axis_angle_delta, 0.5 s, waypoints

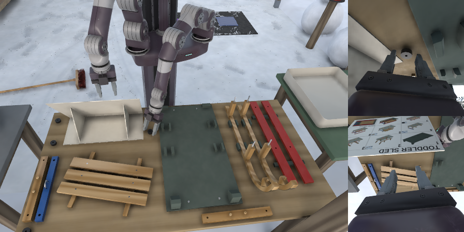R 347 -403 344, 0 0 -100, 15 99 0, 50. L 358 -235 24, 24 -34 -91, 82 57 0, 52. Base. Camera 1108 -426 994, -61 27 -74, 37 93 3

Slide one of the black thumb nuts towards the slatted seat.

right position: 0.0 0.0 0.0
left position: 0.0 0.1 -0.4; rotation: -0.76 -0.65 0.00 0.1; gripper: 1.2
base: 0.0 0.0 0.0
